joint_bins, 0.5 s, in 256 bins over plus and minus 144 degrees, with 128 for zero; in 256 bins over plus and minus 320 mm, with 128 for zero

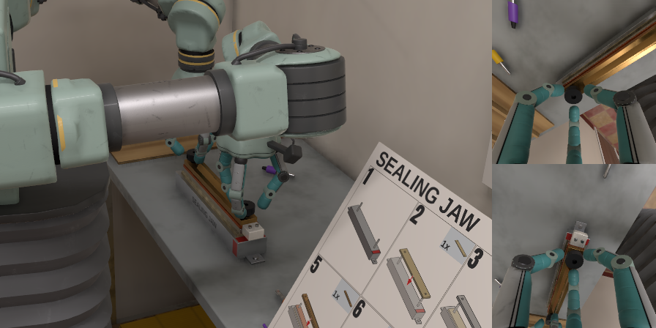R joints 94 0 -101 93 -115 94 65, 431 87 81, 0 0 -100, -100 2 0, 35, tips 0 -26 146, 22 13 146, -22 12 146. L joints 91 61 -99 126 -125 101 -50, 390 282 82, 0 0 -100, 9 -100 0, 37, tips 0 26 147, 23 -13 146, -23 -13 146. Torso joints 380. Base. Camera 132 -972 688, 24 86 -44, 97 -25 4

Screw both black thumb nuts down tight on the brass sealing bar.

132 127 123 128 134 122 73 67 128 128 128 128 128 128 128 128 128 121 128 136 128 124 133 183 67 128 128 128 128 128 128 128 128 128 128 128 128 128
